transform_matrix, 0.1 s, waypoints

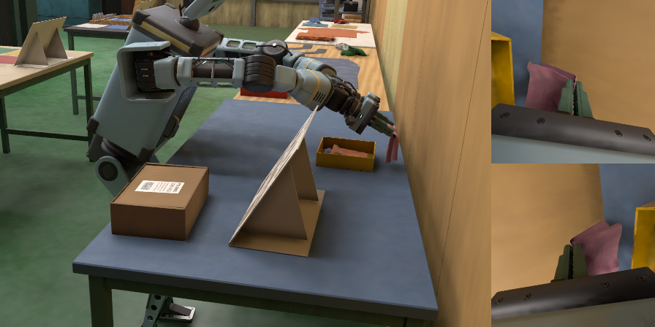R 810 -82 134, 89 -5 -46, -46 1 -89, 3. L 817 13 132, 88 -6 -47, 47 -2 88, 4. Base. Camera 646 -1947 662, -15 93 -34, 98 18 3
right matrix: -0.049 -0.458 0.888 0.810 -0.999 0.015 -0.047 -0.082 0.009 -0.889 -0.458 0.134; gripper: 0.003
left matrix: 0.058 0.466 0.883 0.817 0.998 -0.017 -0.056 0.013 -0.011 0.884 -0.466 0.132; gripper: 0.004
base: 0.000 0.000 0.000

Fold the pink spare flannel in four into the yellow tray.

right matrix: -0.050 -0.472 0.880 0.769 -0.999 0.013 -0.050 -0.079 0.012 -0.881 -0.472 0.114; gripper: 0.000
left matrix: 0.055 0.483 0.874 0.776 0.998 -0.016 -0.054 0.016 -0.013 0.875 -0.483 0.112
base: 0.000 0.000 -0.001
